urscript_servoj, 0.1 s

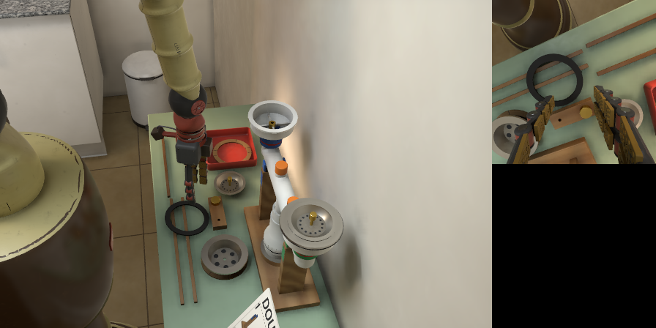R joints -23 17 51 102 -4 10 48, 400 157 89, 0 -1 -100, 35 94 -1, 61. Torso joints 419. Camera 351 -675 1011, 15 69 -71, 98 -19 2
servoj([-0.4078, 0.2997, 0.8923, 1.7819, -0.0731, 0.1698, 0.8399])
rq_move(137)
set_torso([0.419])

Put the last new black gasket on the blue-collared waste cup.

servoj([-0.4266, 0.3474, 0.9007, 1.7496, -0.0056, 0.1507, 0.8271])
rq_move(197)
